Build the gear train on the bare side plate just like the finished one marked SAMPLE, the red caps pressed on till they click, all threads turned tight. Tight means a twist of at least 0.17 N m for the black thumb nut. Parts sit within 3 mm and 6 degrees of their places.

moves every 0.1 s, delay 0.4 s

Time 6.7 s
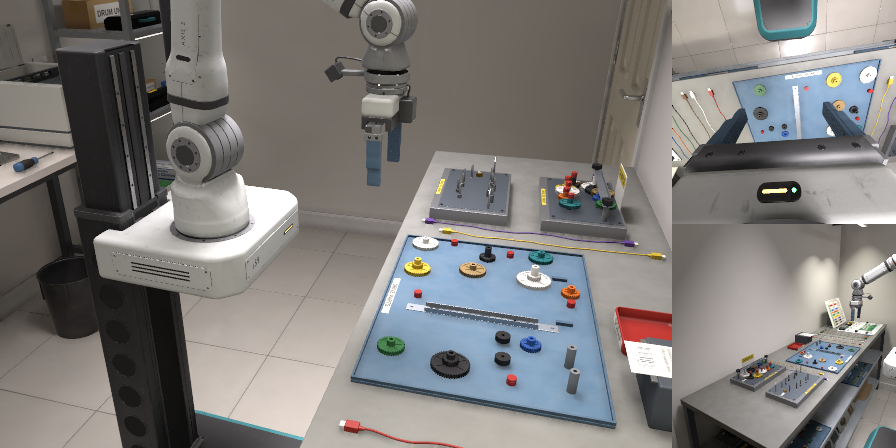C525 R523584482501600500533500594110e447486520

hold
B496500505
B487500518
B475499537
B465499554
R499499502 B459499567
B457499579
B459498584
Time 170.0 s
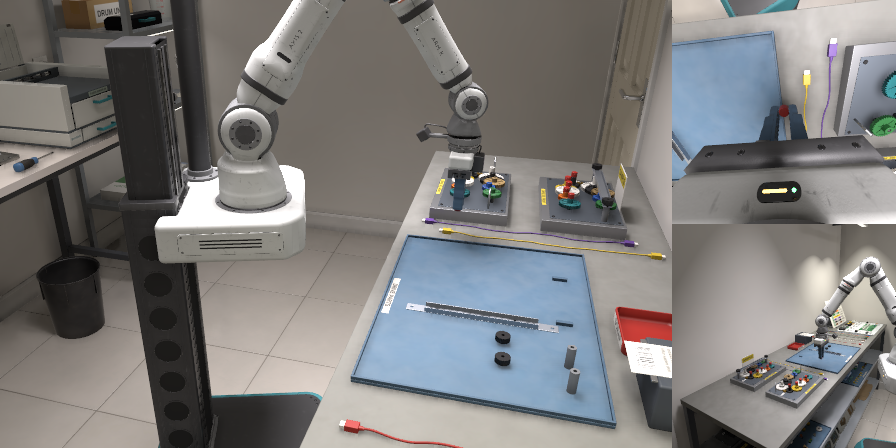C525 R572629561500600499528500596014e510500559

R512500553
R511502550
R509506541
R507511530
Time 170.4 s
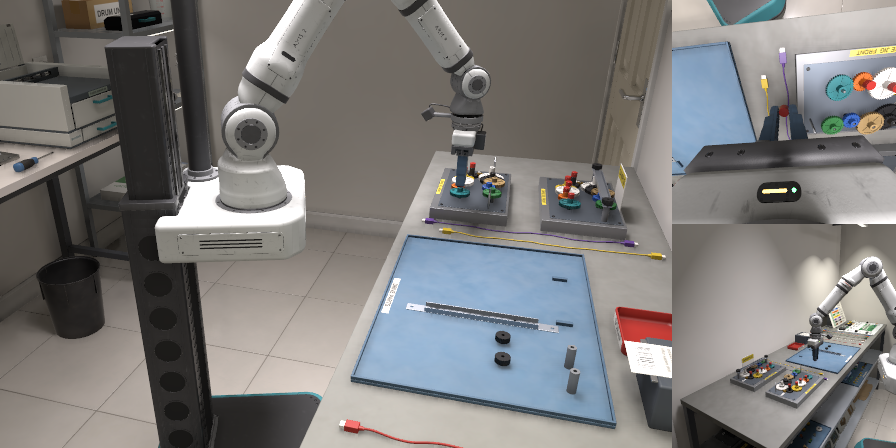C525 R577626584500600499528501596014e512503569

R504514516
R501512505
R500507500
hold
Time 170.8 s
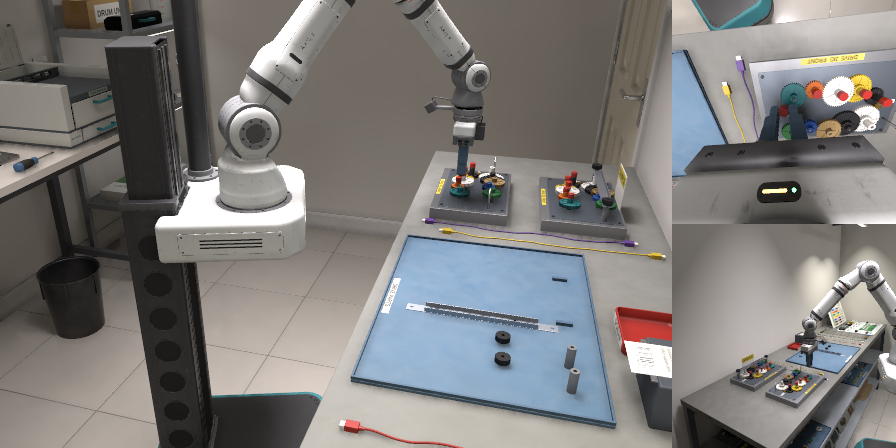C525 R581629602499600500528501596014e516508578

R500500500
hold
hold
R499501500
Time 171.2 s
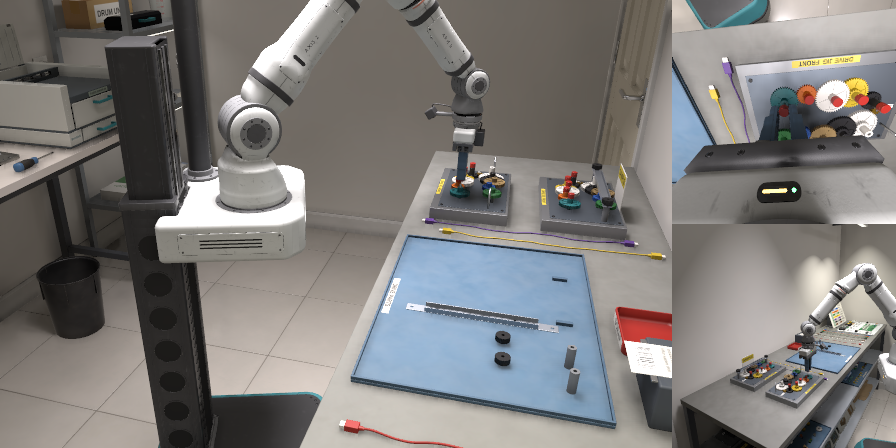C525 R581632604500600500528500596014e518509580

R499503500
R499504500
R500504500
R500504500
R500505500
R499505500
R500504500
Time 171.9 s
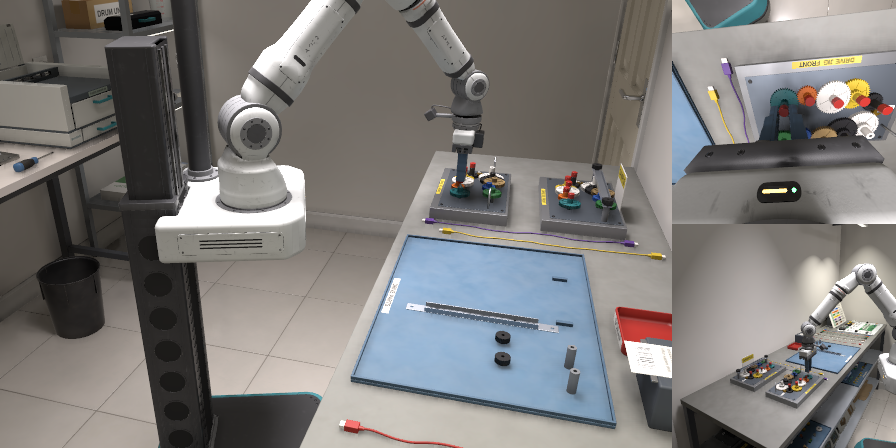C525 R581633604500600500528500596014e519510580

R499504500
R499504500
R499505500
R499507500
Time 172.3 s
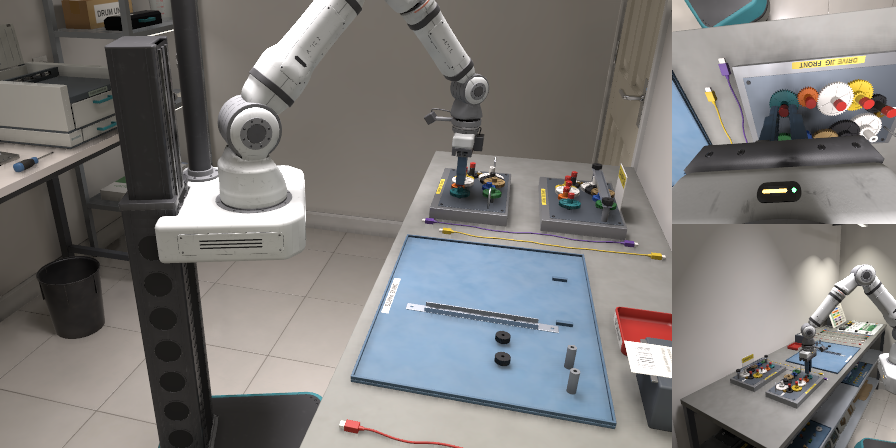C525 R581636604500600500528500596014e520511580

hold
R499506500
R499504500
R499502500
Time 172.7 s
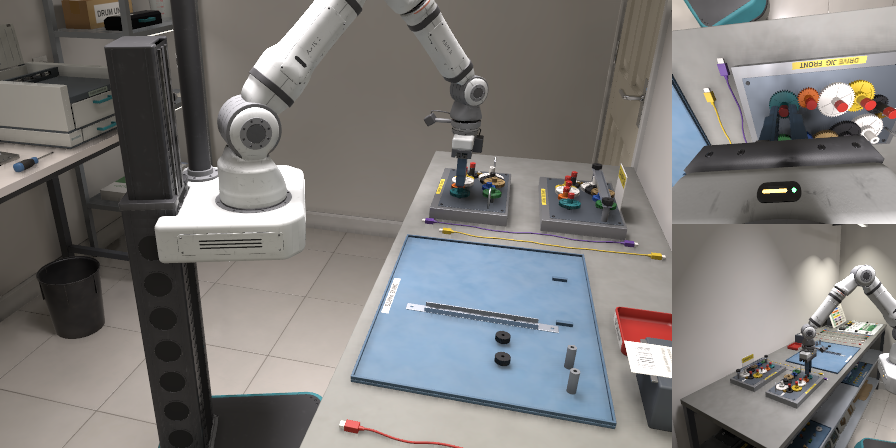C525 R581636604500600500528500596014e520511580

R499499500
R499497500
hold
hold
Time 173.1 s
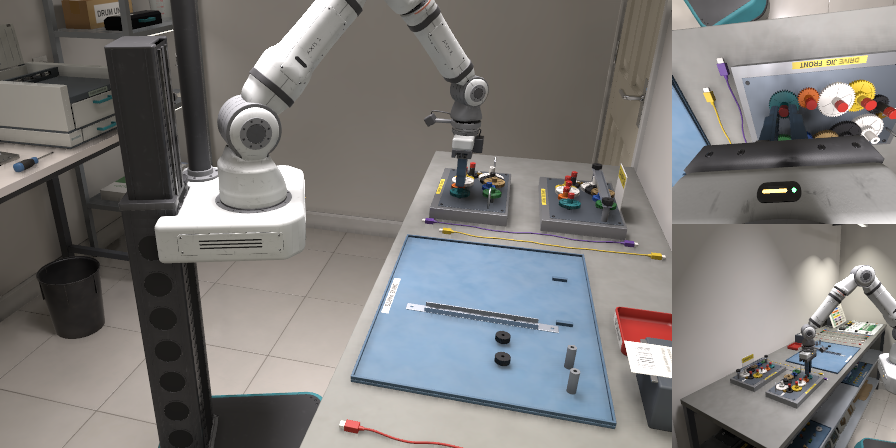C525 R581636604500600500528500596014e520511580

R499499500
hold
hold
hold
R500500500
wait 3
R500500500500500500513
hold
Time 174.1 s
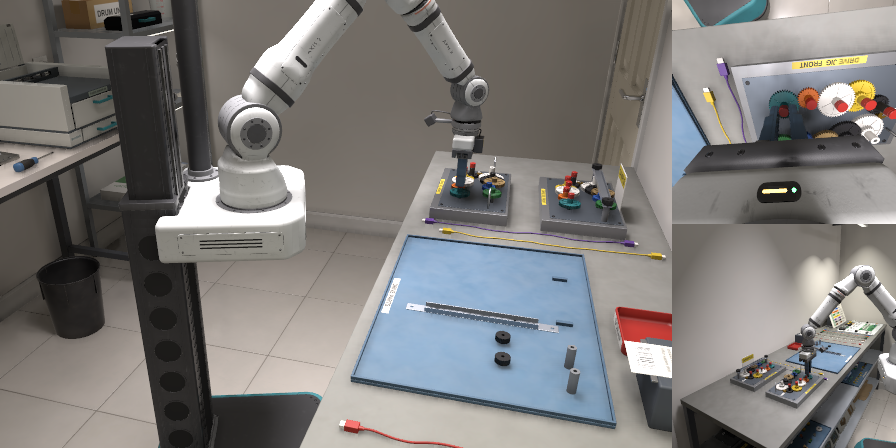C525 R581636604500600500528500596014e520511580

hold
hold
hold
hold
R499489497
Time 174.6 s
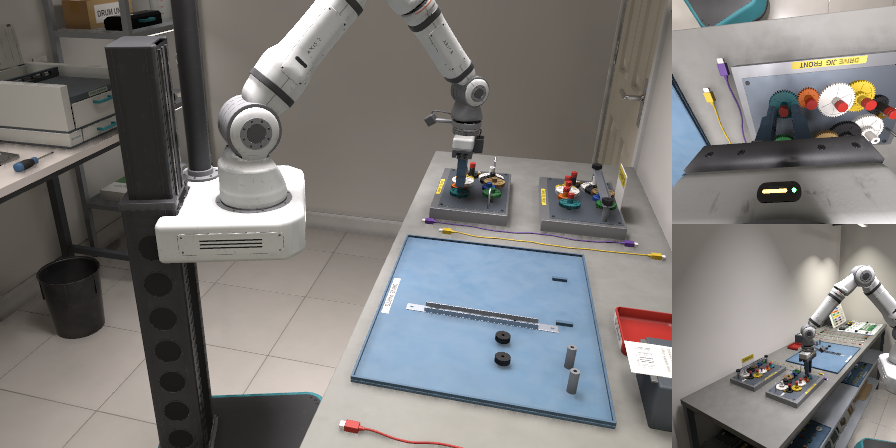C525 R581636604500600500528500596027e520511580

R499480492
R501479479
R503486464
R504493453
R504498447
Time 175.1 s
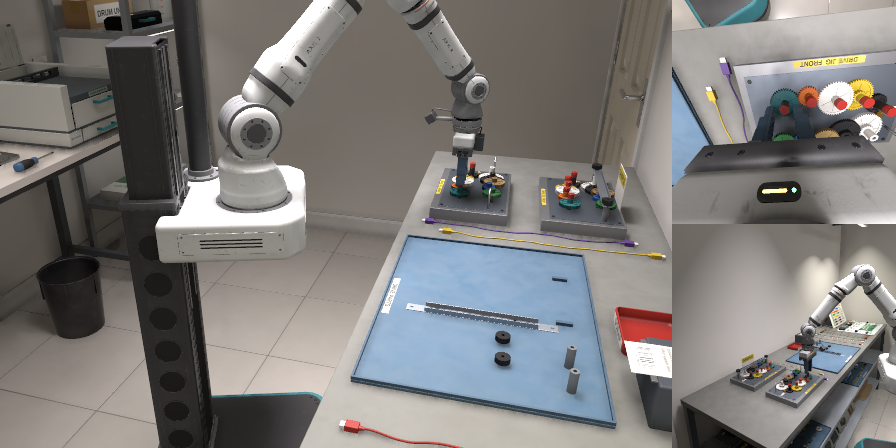C525 R581632602500600500528500596027e518509579

R504499446
R504500446
R504500446
R505500446
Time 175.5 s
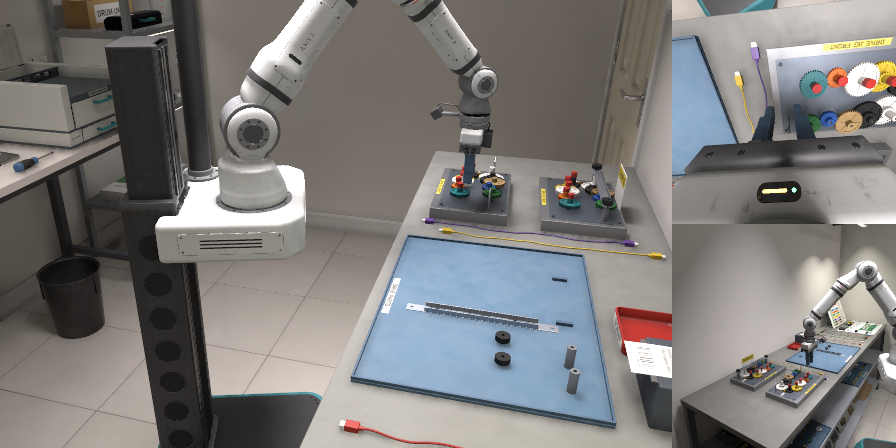C525 R583628583500600500528500596027e517506569

R505500446
R504500446
R504500446
R504500446
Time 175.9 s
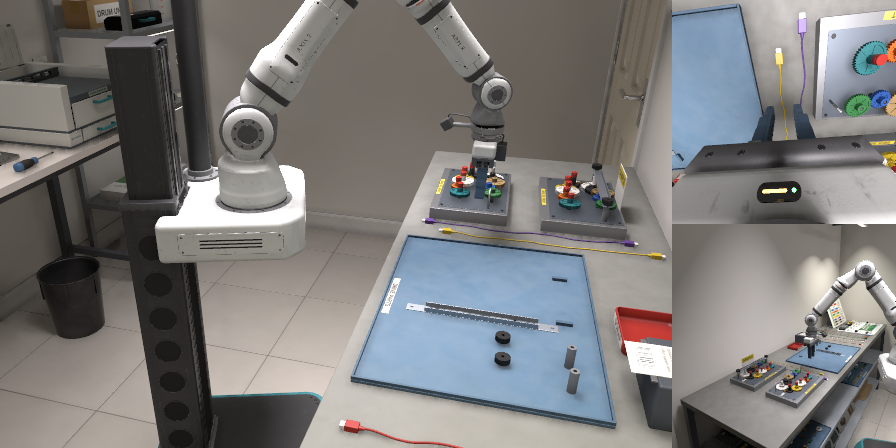C525 R585628559500600500528500596027e518505558

R505500447
R505499447
R504500446
R504500446
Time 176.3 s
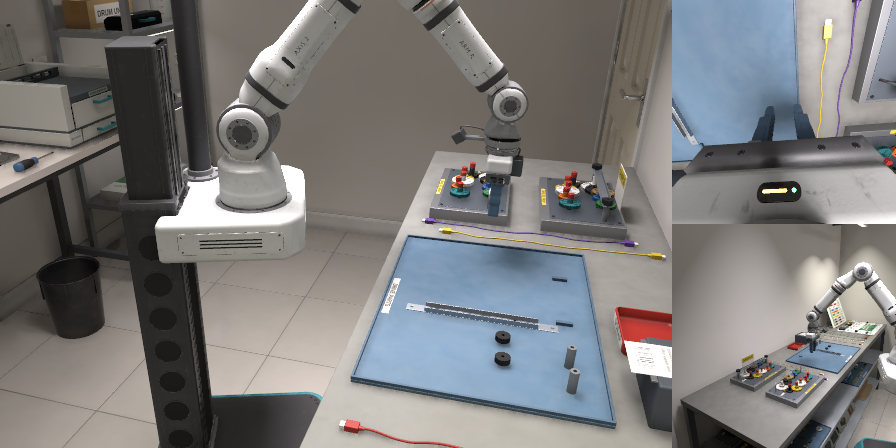C525 R587628535500600500528500596027e519507546

R505500446
R505500446
R504500446
R504500446500500499500
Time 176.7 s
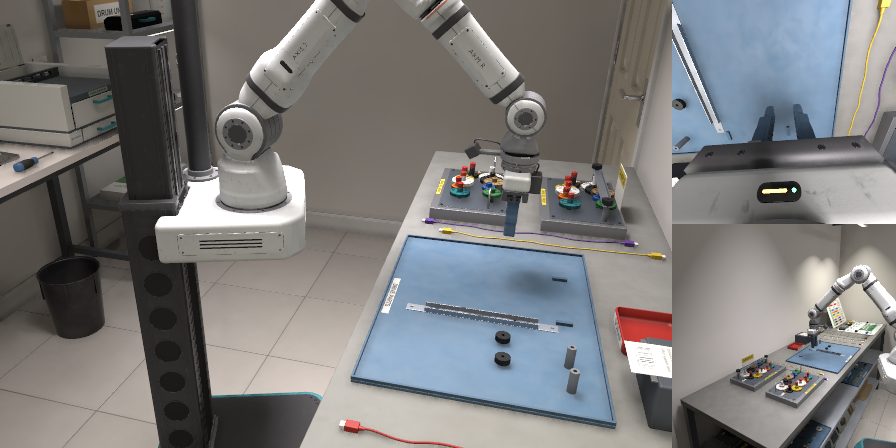C525 R589628512500600500528500596027e521511535

R505500446
R505500446
R505501446
R504502446
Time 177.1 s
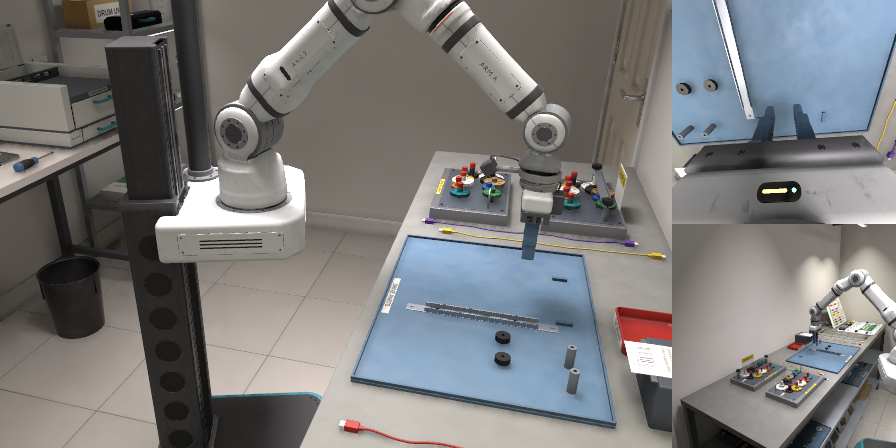C525 R591628488500600500528500596027e523517523

R504505447
R505508449
R504511458
R503513468
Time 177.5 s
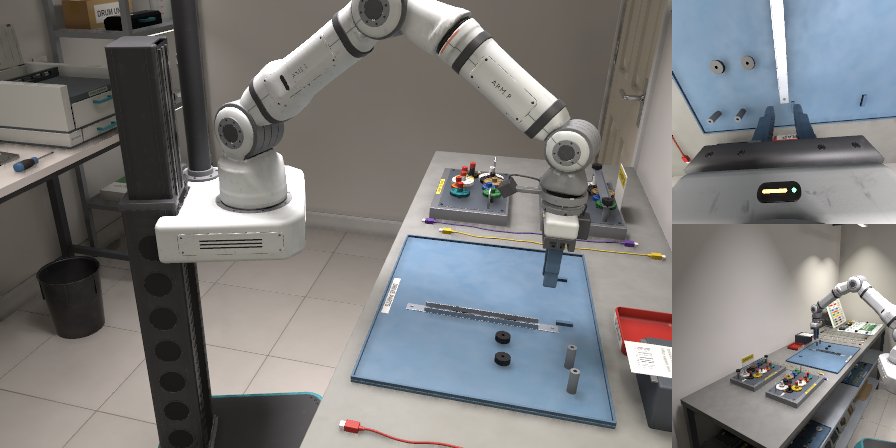C525 R593628464500600501528499596027e525527511

R501512481
R501511491
R500506497
R500502499
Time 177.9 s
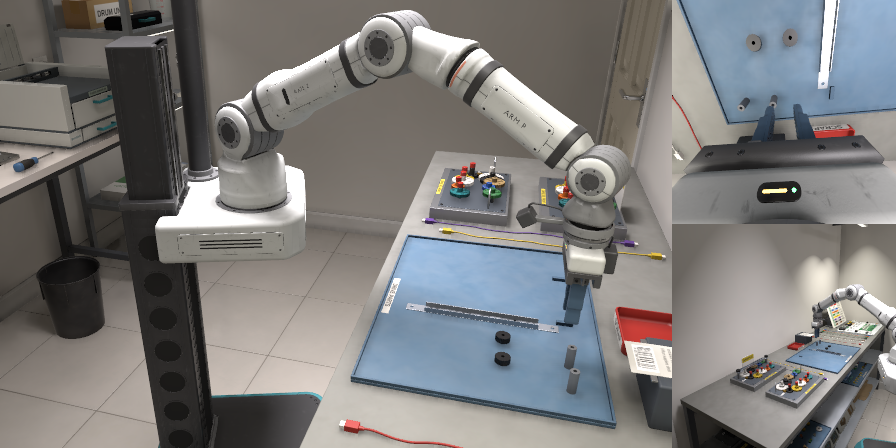C525 R595633446500600500528500596027e528540500

hold
hold
R500506500
R500513500
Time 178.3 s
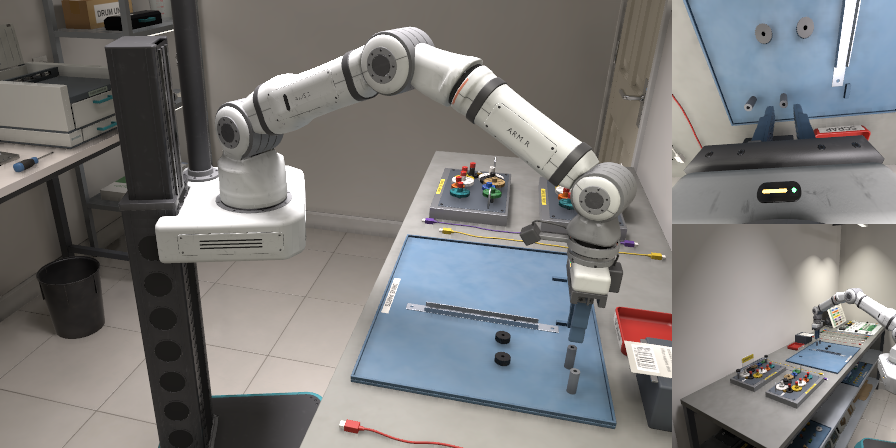C525 R595636443500600500528500596027e528543498

R500518500
R500518500
R500512500
R500505500
R500502500
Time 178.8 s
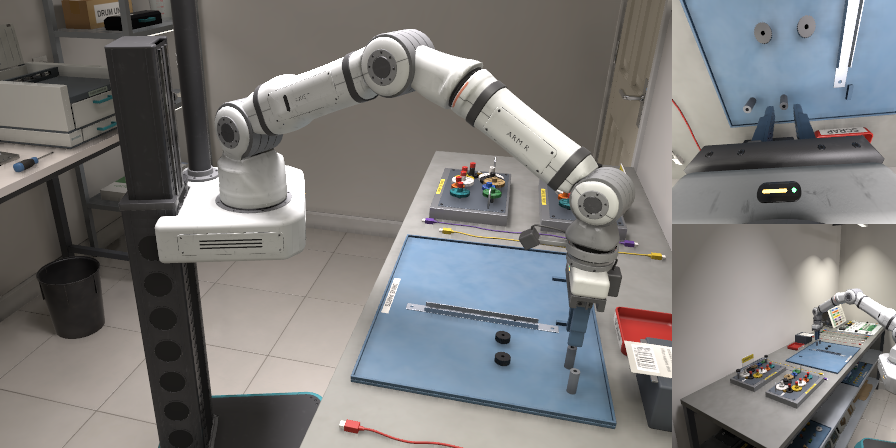C525 R595640443500600500528500596027e529546498

hold
hold
R500499500500500500473
hold
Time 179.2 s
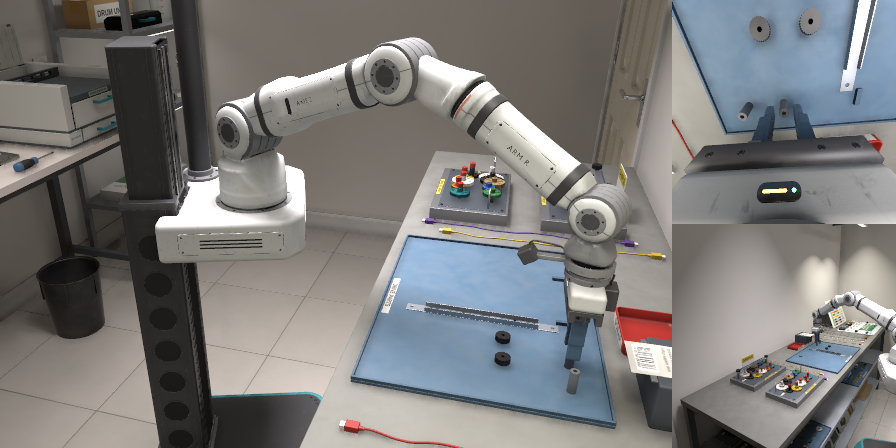C525 R595644443500600500528500596027e530547497

hold
hold
hold
hold
hold
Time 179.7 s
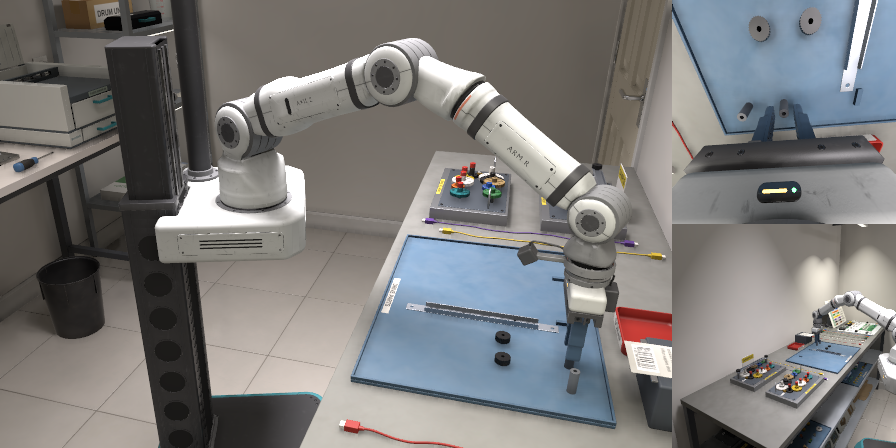C525 R595644443500600500528500596022e530547497

hold
R500489500
R500476501
R500462505
R500455512
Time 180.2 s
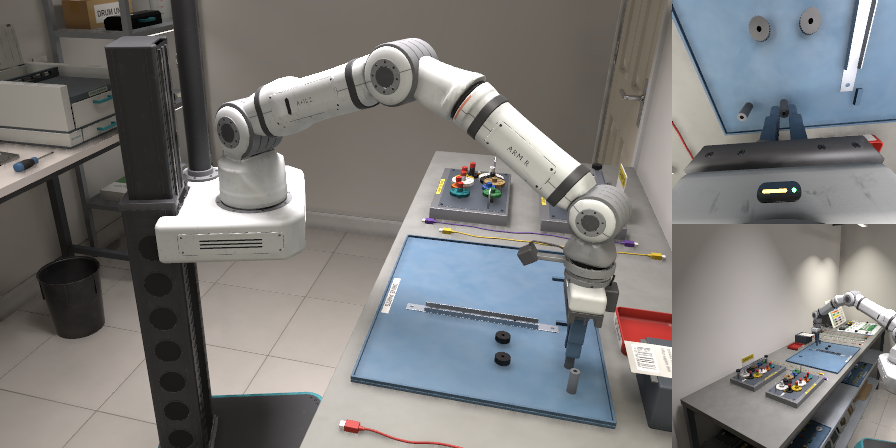C525 R595644443500600500528500596013e530547497

R502459526
R503469540
R505480549
R505489553
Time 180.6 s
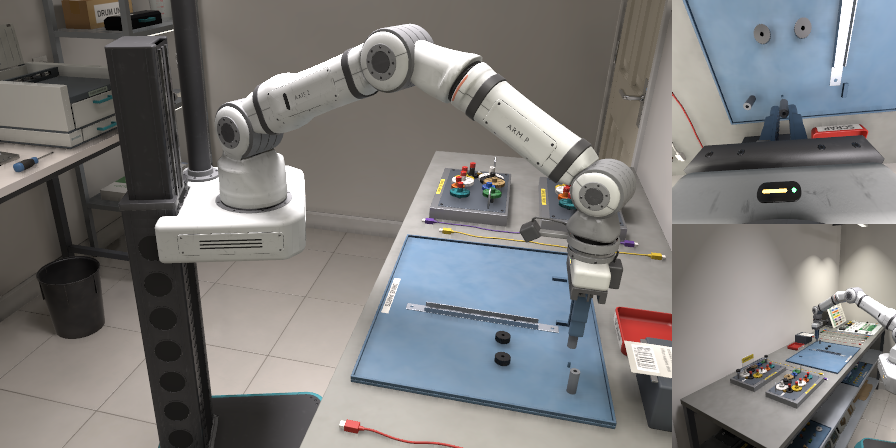C525 R595630445501600500528500596013e527539501

R505496555
R504498555
R504499555
R505499555
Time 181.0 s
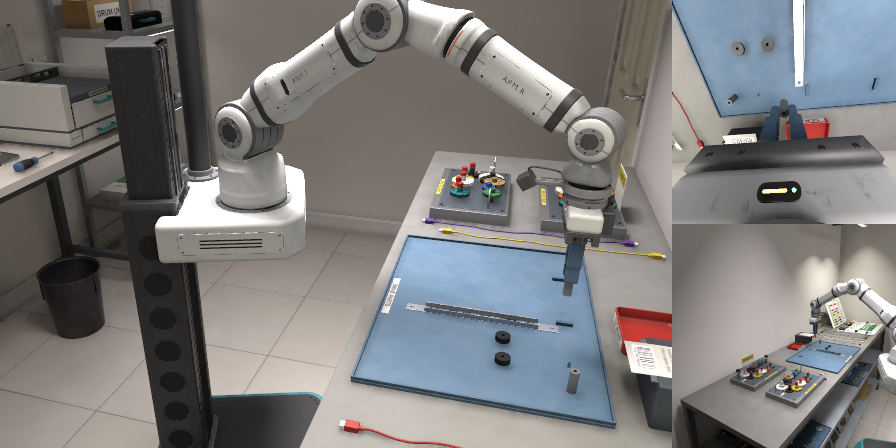C525 R597620465500600500528500596013e525525513

R505500555
R505500555
R505499555
R505499555
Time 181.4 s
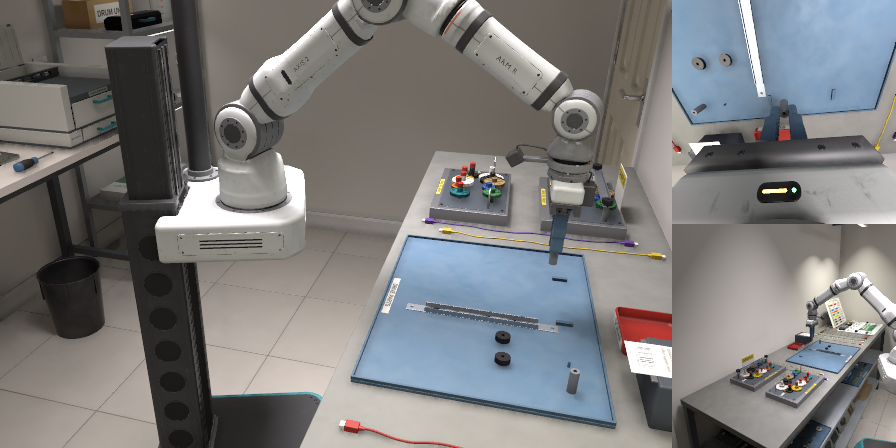C525 R599620490500600500528500596013e525518525

R504500555
R504500555
R505499555
R505500555
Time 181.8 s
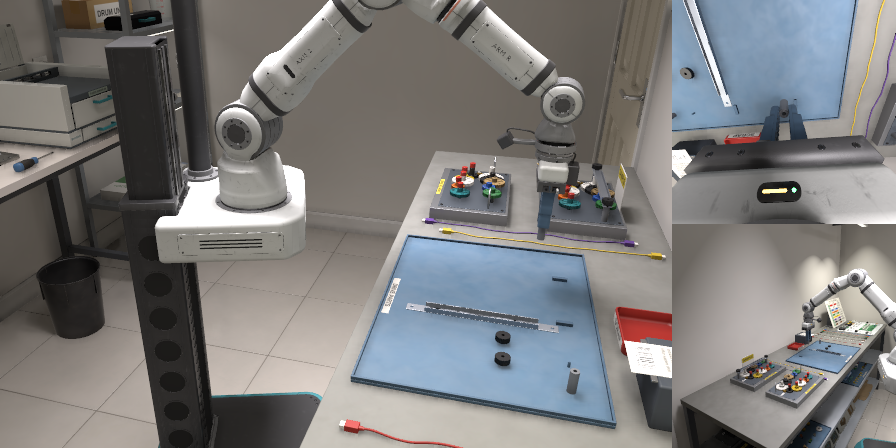C525 R601620514500600500528500596013e524513537

R505500555
R505500555
R505500555500500500500
R505500555
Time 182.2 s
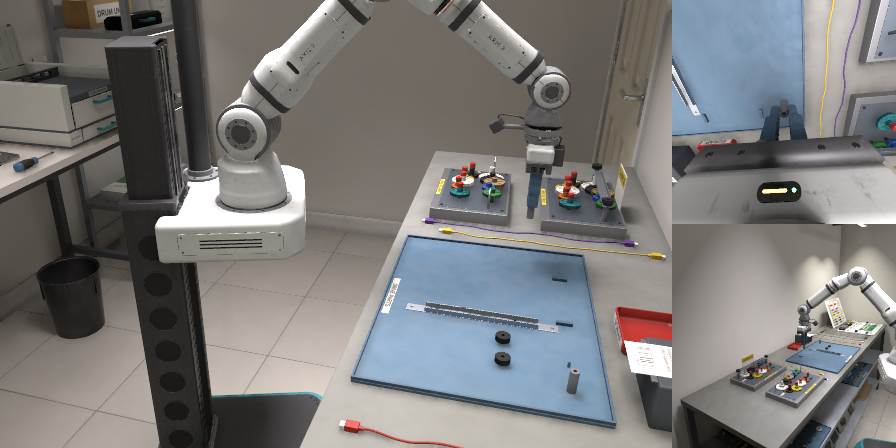C525 R603620538500600500528500596013e525512548

R505500555
R505500554
R505499554
R505499555
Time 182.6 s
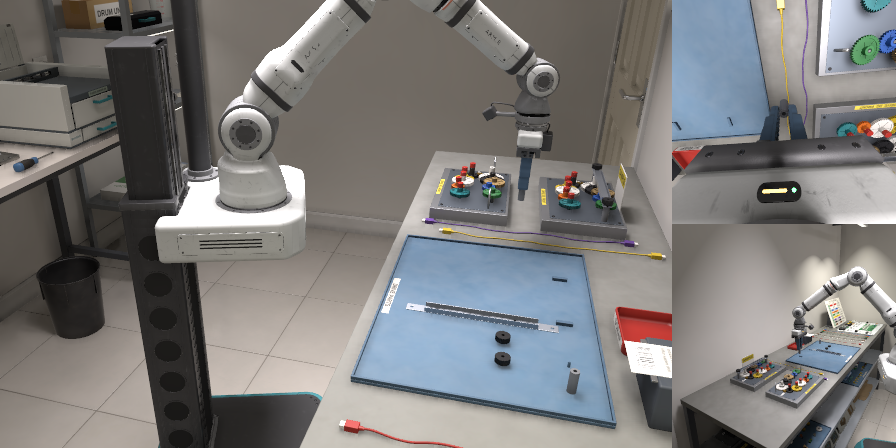C525 R605620563500600500528500596013e526512560

R504500555
R505500555
R505500555
R505500555
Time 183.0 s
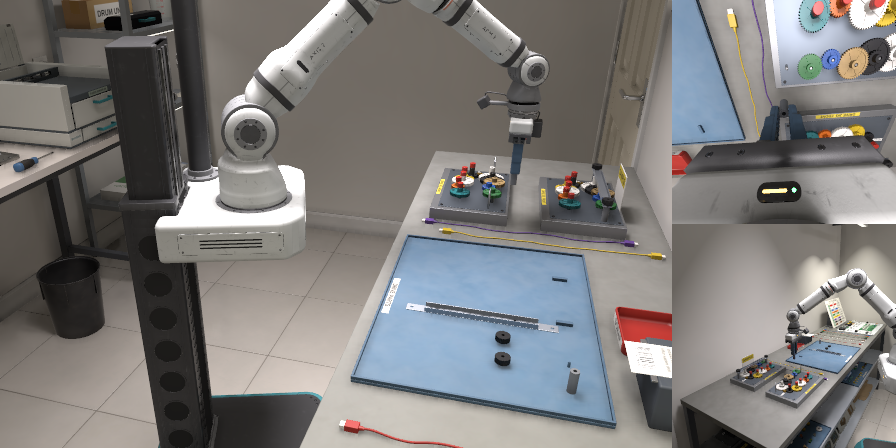C525 R607620587500600500528500596013e528515571

R505500555
R505500555
R505500554
R505501552
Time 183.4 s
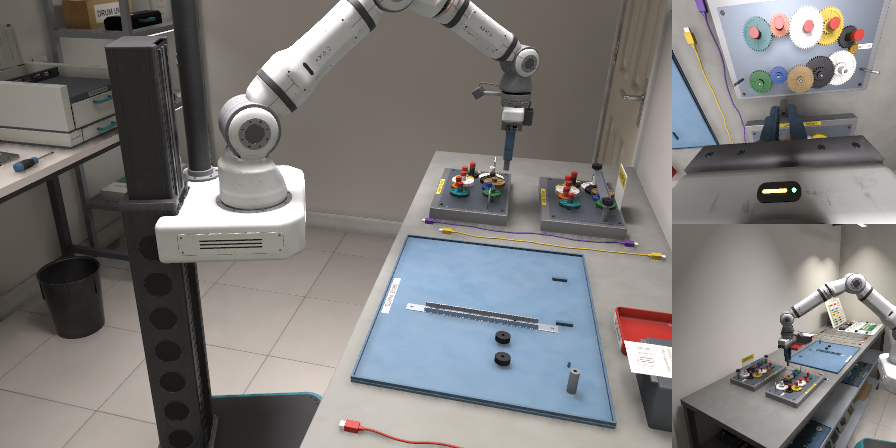C525 R609620611500600500528500596013e530521583

R504502545
R503503535
R502506522
R501508511
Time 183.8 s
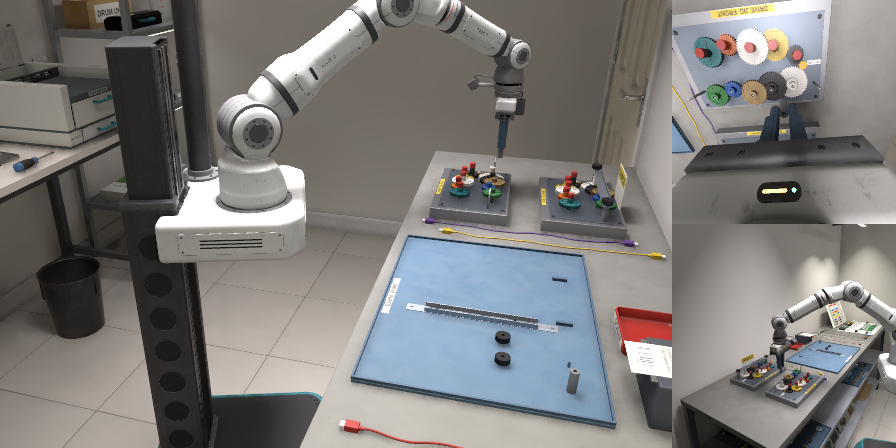C525 R611620635500600500528500596013e533531595

R500505504
R500501501
hold
hold
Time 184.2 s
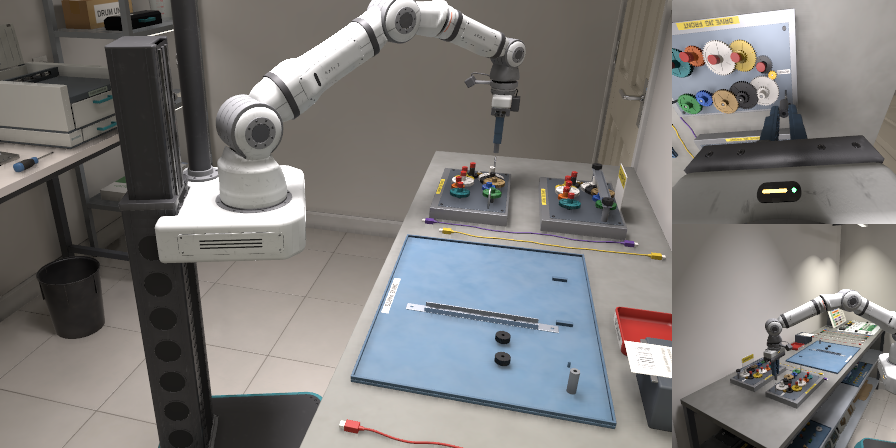C525 R612623645500600500528500596013e534539601

hold
R500501499
R500503499
R500505499
R500505500
R500505500
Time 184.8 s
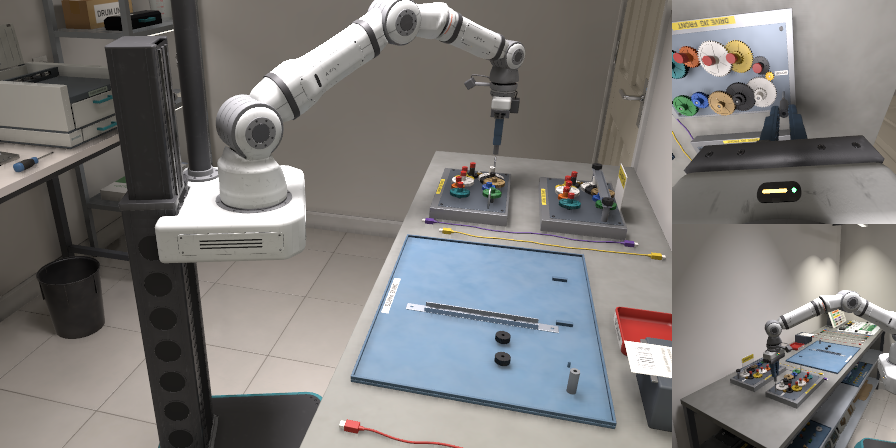C525 R612623646500600500528500596013e535539601

R500505500
R500505500
R500505500
R500505500
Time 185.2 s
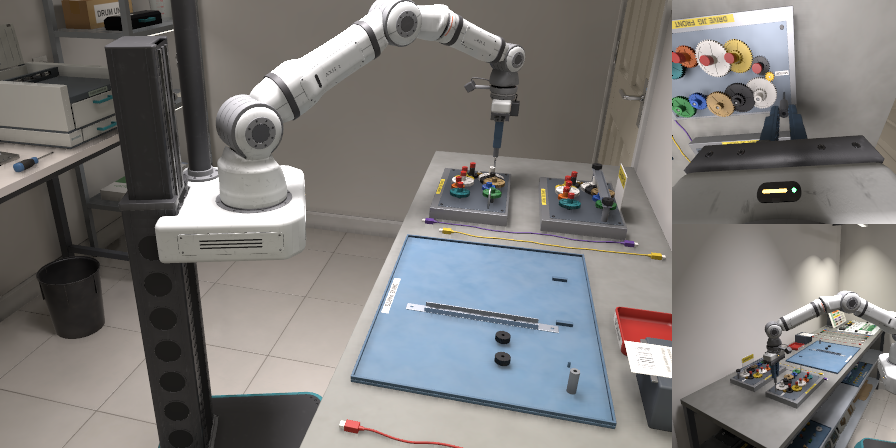C525 R612625646500600500528500596013e535540601

R500505500
R499505500
R499505500
R500505500
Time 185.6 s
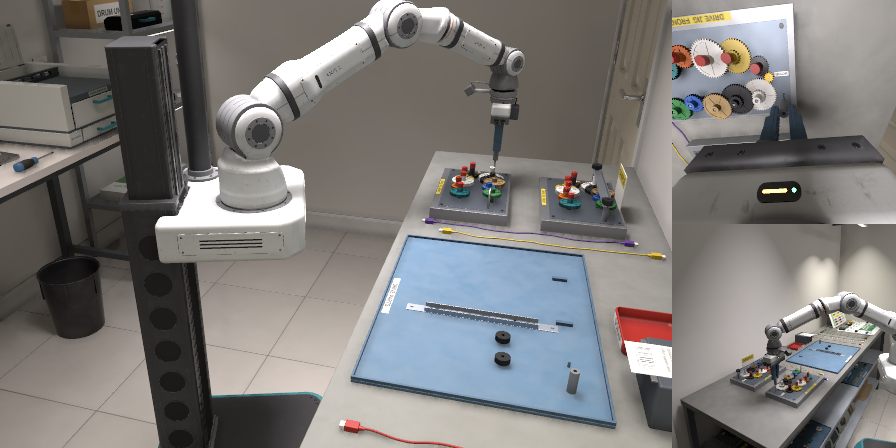C525 R612628646500600500528500596013e535541601

R500505500
R500505500
R500505500
R500505500
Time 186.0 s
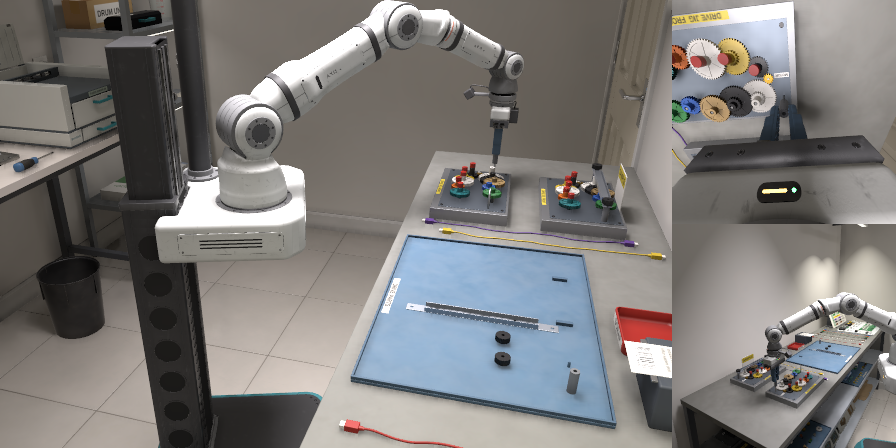C525 R612630646500600500528500596013e536542602

R500505500
R499505500
R499505500
R500505500
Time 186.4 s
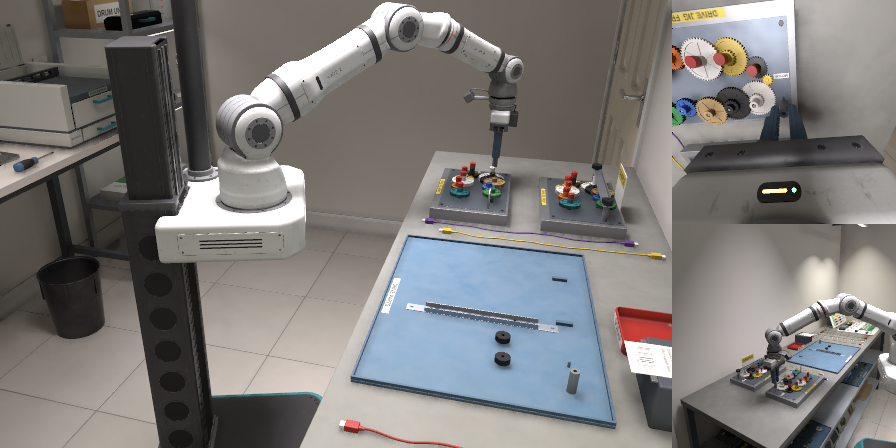C525 R612632646500600500528500596013e536543602

R500505500
R500505500
R500505500
R500505500
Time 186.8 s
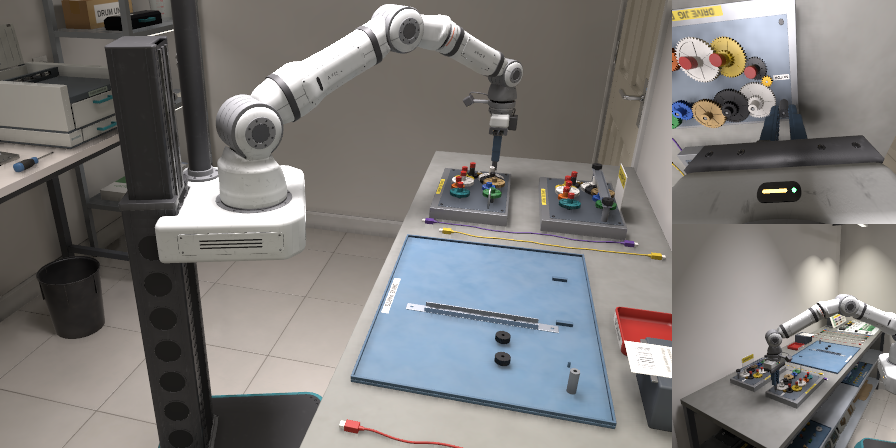C525 R612635646500600500528500596013e537544602

R500505500
hold
hold
R500500500500500500514
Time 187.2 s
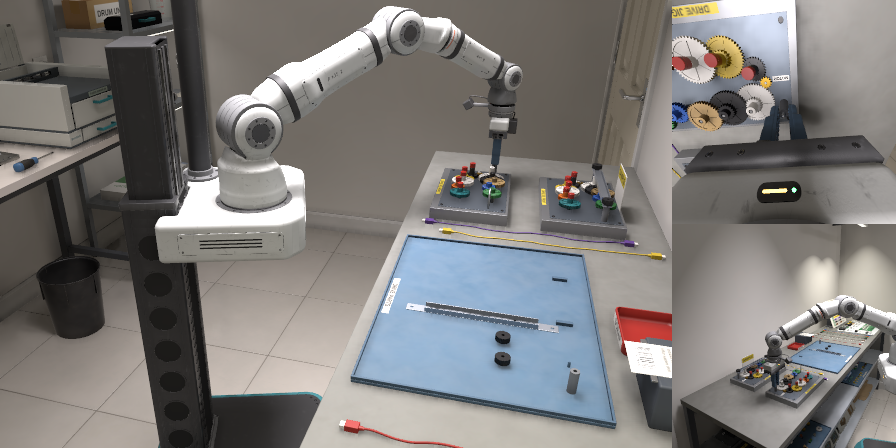C525 R612637646500600500528500596013e537545602

hold
hold
hold
hold
R499499500
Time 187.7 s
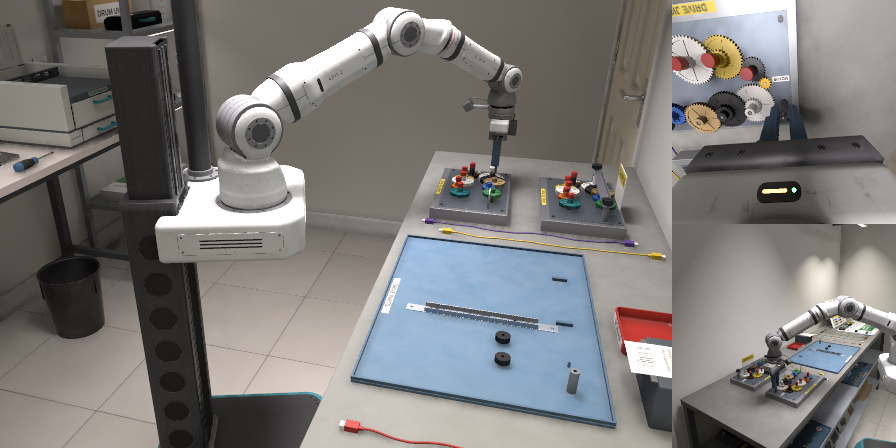C525 R612638646500600500528500596013e537545602

hold
hold
hold
R500486499
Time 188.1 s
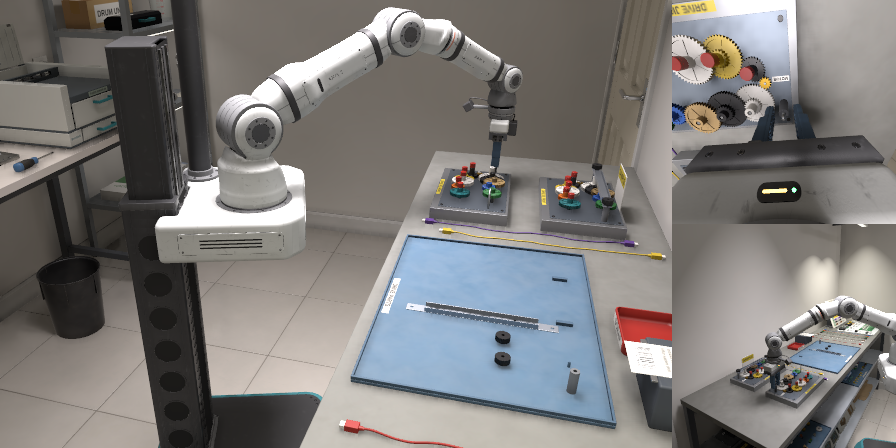C525 R612638646500600500528500596027e537545602

R500474495
R498474478
R495483460
R494491449
R494496447
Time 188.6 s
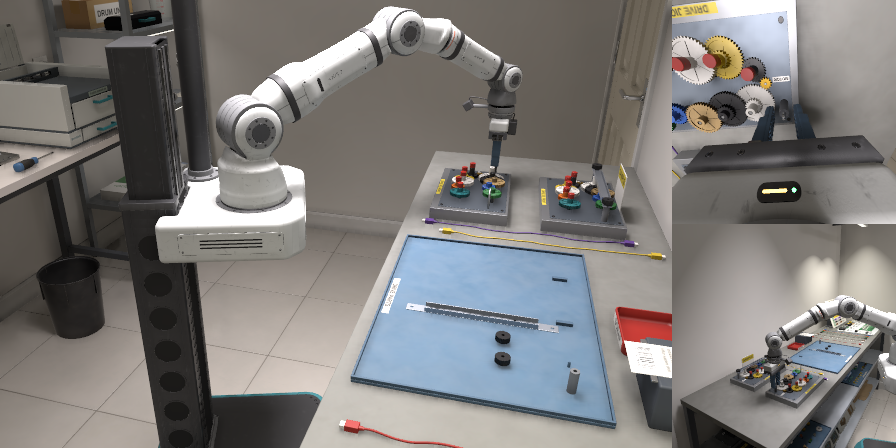C525 R612634645500600500528500596027e536542601

R494499447
R494500447
R494500446
R494499446
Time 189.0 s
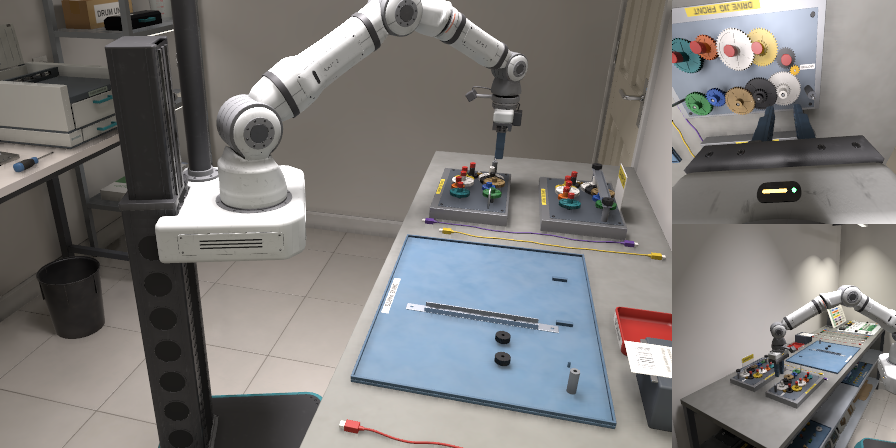C525 R611628628500600501528499596027e533529590

R494499447
R494499447
R494500447
R494500447
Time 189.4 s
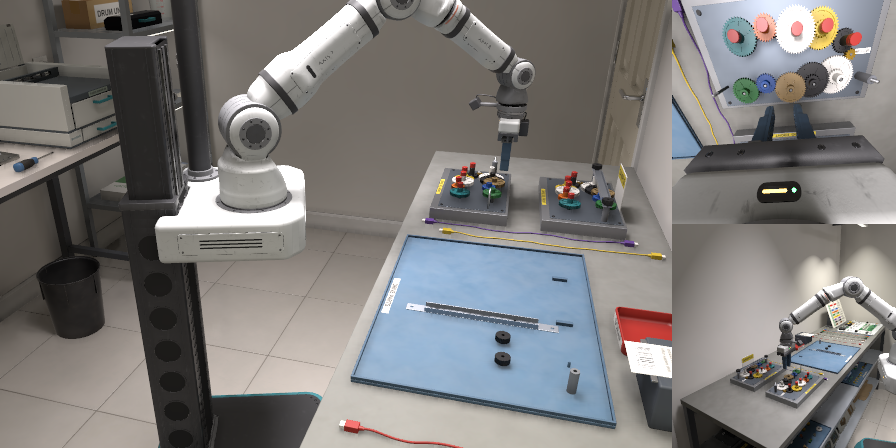C525 R608628604501600501528499596027e531521578

R494500447
R495499447
R495499447
R494500447
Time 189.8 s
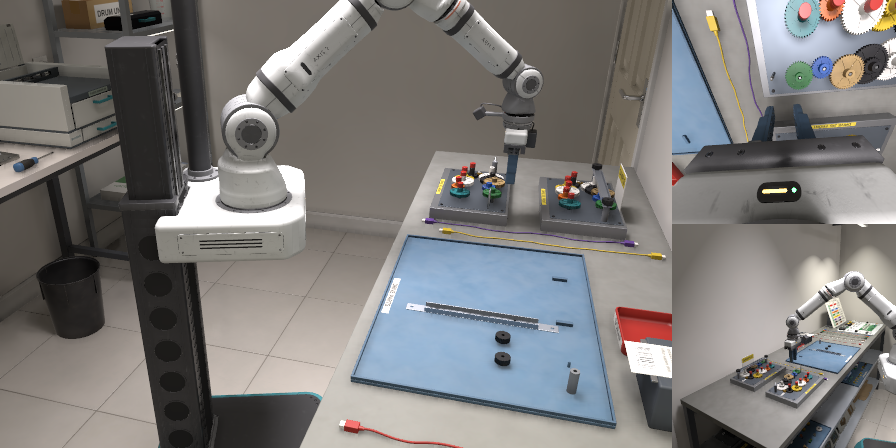C525 R606628581500600501528499596027e529516567

R494500447
R494500447
R494500447
R494500447
